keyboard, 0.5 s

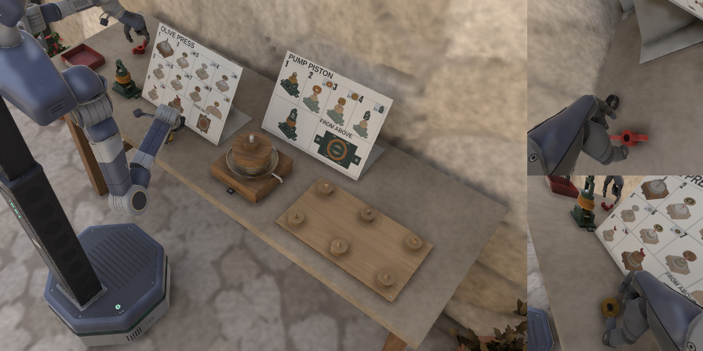R -347 1304 1302, -17 99 1, 9 0 100, 31, tips 16 15 107, 16 78 107, 6 43 74, -10 41 66, -21 39 60. L -527 1253 1821, 1 99 15, -100 0 4, 35, tips 15 -12 124, 15 -81 125, 6 -43 74, -10 -40 66, -22 -39 60. Base. Camera 1315, 0 76 65, 100 0 0

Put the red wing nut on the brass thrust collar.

R> a1 f24 L> a4 f41 w8 i1 q1
